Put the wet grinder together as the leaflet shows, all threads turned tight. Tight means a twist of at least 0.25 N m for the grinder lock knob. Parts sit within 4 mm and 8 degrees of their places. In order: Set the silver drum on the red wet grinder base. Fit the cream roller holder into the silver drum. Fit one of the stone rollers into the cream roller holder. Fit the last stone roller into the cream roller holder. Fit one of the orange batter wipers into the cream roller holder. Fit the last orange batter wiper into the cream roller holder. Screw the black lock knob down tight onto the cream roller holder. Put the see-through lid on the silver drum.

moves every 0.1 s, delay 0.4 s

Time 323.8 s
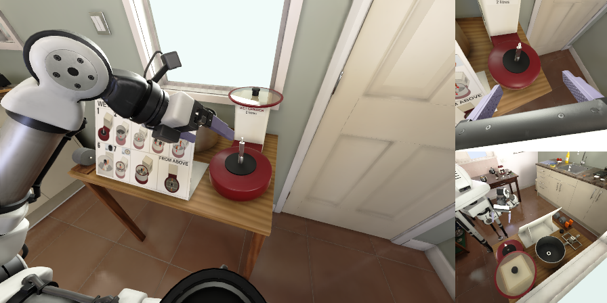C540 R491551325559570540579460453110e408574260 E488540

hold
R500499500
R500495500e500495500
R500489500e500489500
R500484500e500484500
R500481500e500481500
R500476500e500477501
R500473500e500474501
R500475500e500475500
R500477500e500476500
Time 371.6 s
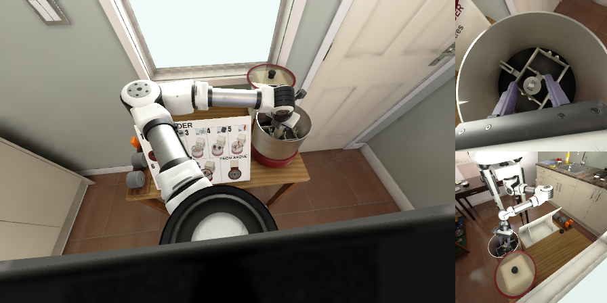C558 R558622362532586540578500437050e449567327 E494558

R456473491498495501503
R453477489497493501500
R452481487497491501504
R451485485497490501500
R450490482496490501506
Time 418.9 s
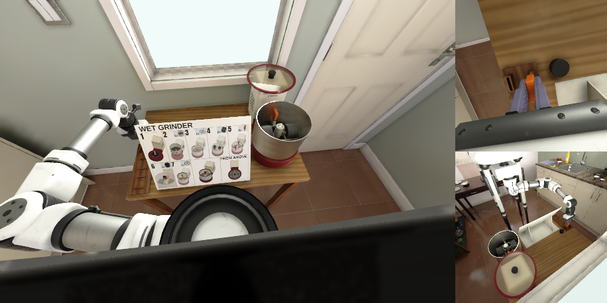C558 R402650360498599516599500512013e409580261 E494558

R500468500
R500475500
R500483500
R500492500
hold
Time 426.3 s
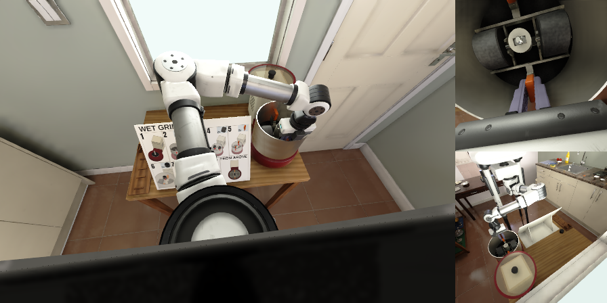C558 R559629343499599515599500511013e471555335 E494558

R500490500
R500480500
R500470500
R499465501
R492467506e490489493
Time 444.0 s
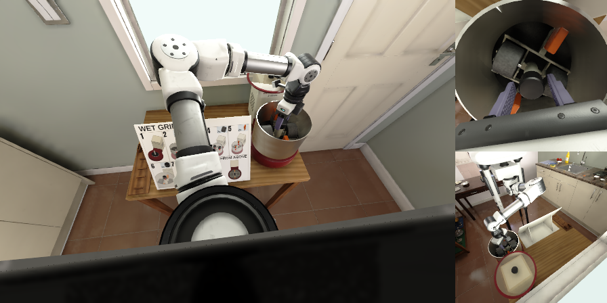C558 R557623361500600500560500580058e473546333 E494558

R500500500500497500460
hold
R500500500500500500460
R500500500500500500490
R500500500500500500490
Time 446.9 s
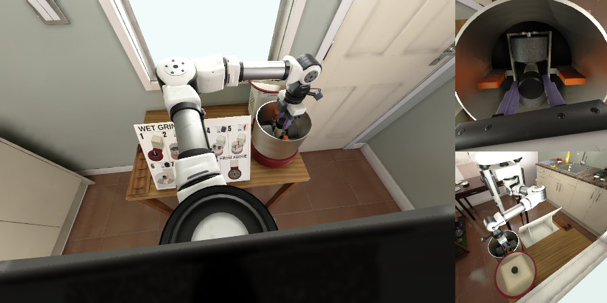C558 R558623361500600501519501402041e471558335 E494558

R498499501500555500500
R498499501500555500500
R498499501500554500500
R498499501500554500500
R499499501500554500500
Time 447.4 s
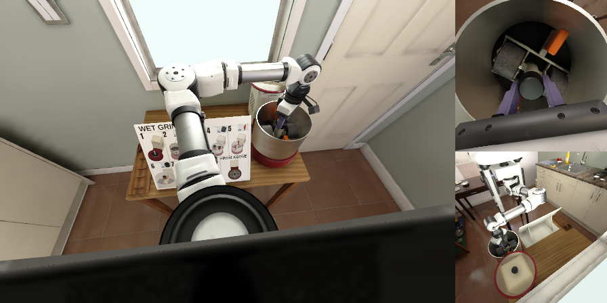C558 R558623361500600500427500431041e470562336 E494558

R499499501500554500500
R499499501500555500500
R499499501500555499500
R500499501500551499500
R500499501500532500500
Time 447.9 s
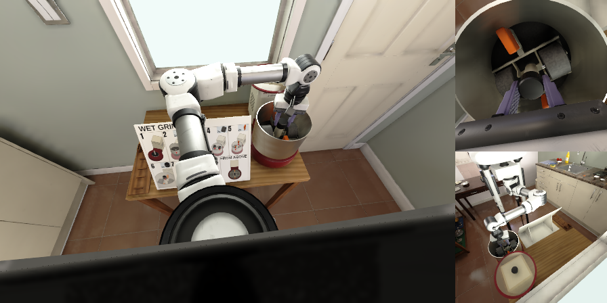C558 R557623361500600500403500524041e470566336 E494558

R500499501500512499500
hold
hold
R500499501500500500510
R500499501500500500509
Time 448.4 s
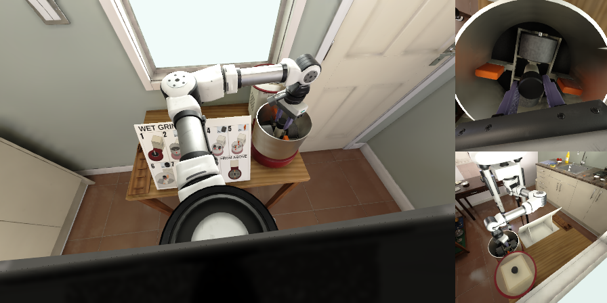C558 R557623361499600500448500586041e470568337 E494558

hold
hold
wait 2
R500500500500496500500
R500500500500477500500
R500501500500457500500
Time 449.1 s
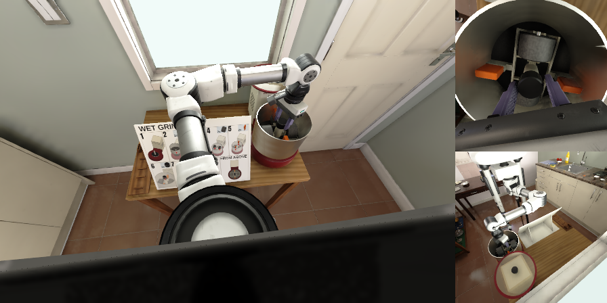C558 R557623361500600500449500586050e470568337 E494558

R500501499500447500500
R500500499500445500500
R500499500499445500500e500499500
R500500500499445500500
R500500500500445500500
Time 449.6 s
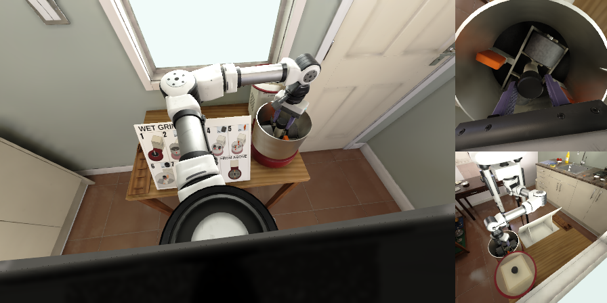C558 R557623361500600500418500558050e470567336 E494558

R500500500500445501500
R500500500500445501500
R501500500500445500500
R500500500500445500500
R499500500500445500500
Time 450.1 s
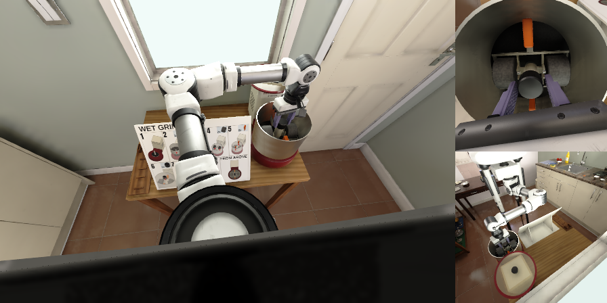C558 R557623361500600500408500462050e470565336 E494558

R500500500500445500500
R500500500500445500500
R500500500500445500500
R500500500500445500500
R500500500500445501500e500495499
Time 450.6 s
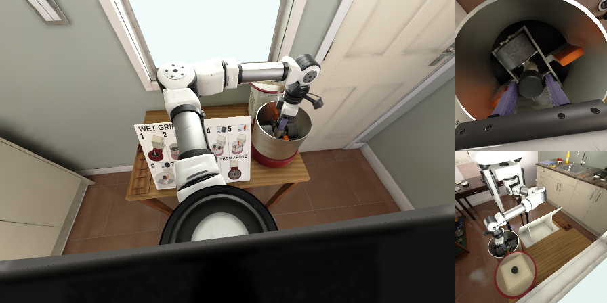C558 R557623361500600500484500401050e470561336 E494558

R500500500500445501500
R500500500500445500500
R500500500500445500500
R500500500500445500500
R500500500500445500500
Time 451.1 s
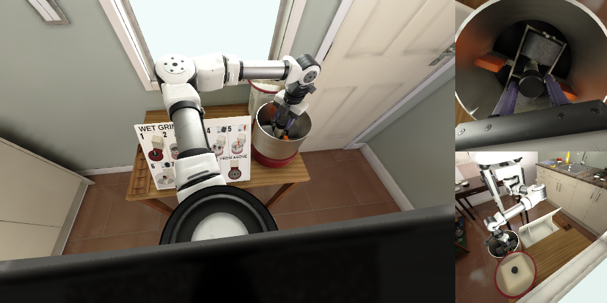C558 R557623361499600500575501434050e471557335 E494558

R500500500500445500500
R500500500500445500500
R500499500499446500500
R500500500499446501500
R500500500500445501500
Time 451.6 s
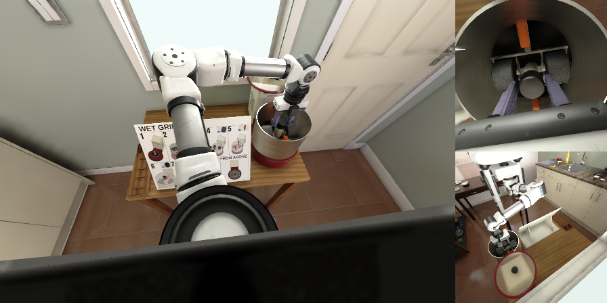C558 R557623361500600500596500528050e471552334 E494558

R500500500500448501500
R500500500500467500500
R500500500
hold
R500500500500500500460
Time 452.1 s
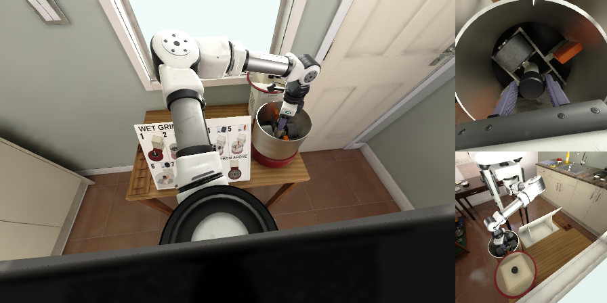C558 R557623361500600500528500596050e473545332 E494558

R500500500500500500460
R500500500500500500460
hold
hold
R500500500500500500490
R500500500500504500490
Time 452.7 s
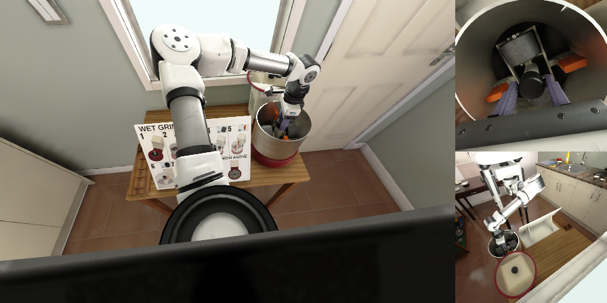C558 R557623361500600500509500600050e474542332 E494558

R500500500500523500490
R500500500500543500500
R500500500500554499500
R500500499500556499500
R500500499500556499500
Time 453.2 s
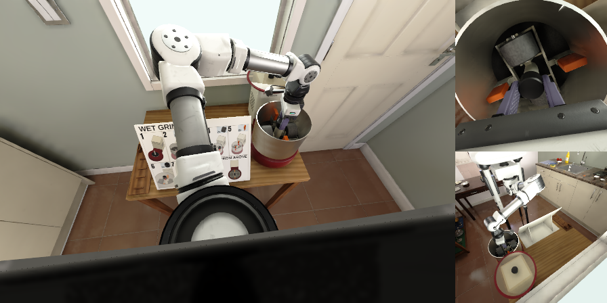C558 R557623361500600500515500599041e474543332 E494558

R500500499500556499500
R500500499500556499500
R500500499500556499500
R499500499500556499500
R499500499499555499500
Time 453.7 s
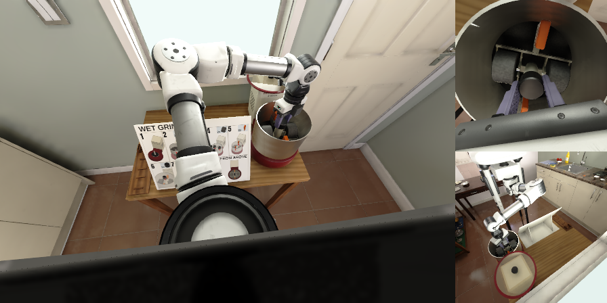C558 R557623361499600500590501543040e472549333 E494558

R499500499499555499500
R499500499499556499500
R498500499499556499500
R498500499499556499500
R498500499499556499500
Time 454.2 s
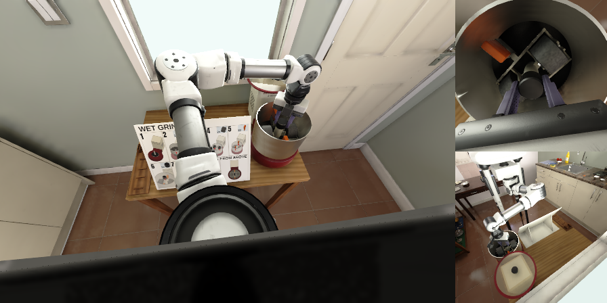C558 R557623361499600501584501446040e471554335 E494558

R498500499499556500500
R498500500499555500500
R498499500499555500500
R498499500499556500500
R498499501499556500500
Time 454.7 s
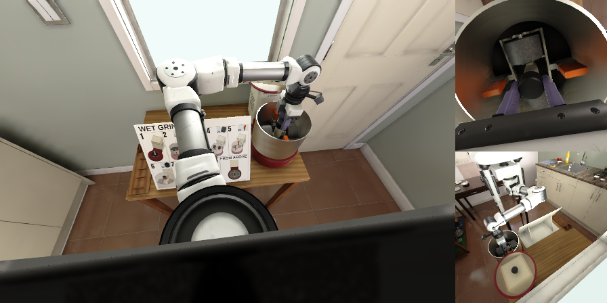C558 R558623361500600501497501400040e470559336 E494558

R498499501500556500500
R498499501500555500500
R498499501500555500500
R499499501500556500500
R499499501500556500500
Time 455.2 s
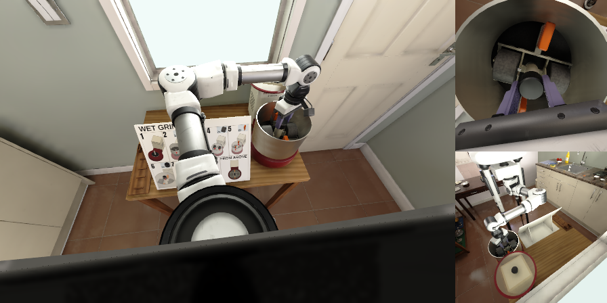C558 R558624361500600500413500451040e470563336 E494558

R499499501500556500500
R500499501500556499500
R500499501500552499500
R500499501500533499500
hold
